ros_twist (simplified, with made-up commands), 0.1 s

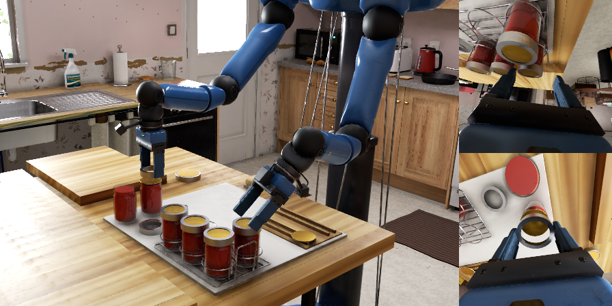R 678 -115 141, 0 0 -100, -8 -100 0, 69. L 702 323 152, 64 -22 -73, 32 95 0, 76. Base. Camera 1488 1167 669, -62 -72 -30, -76 65 1

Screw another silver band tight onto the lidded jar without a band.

right_twist: {linear: {x: 0.015, y: -0.002, z: -0.020}, angular: {x: 0.00, y: 0.00, z: 0.00}}
right_gripper: {position: 0.063}
left_twist: {linear: {x: 0.000, y: 0.000, z: 0.000}, angular: {x: 0.00, y: 0.00, z: 0.00}}
left_gripper: {position: 0.076}
cmd_vel: {linear: {x: 0.000, y: 0.000}, angular: {z: 0.00}}
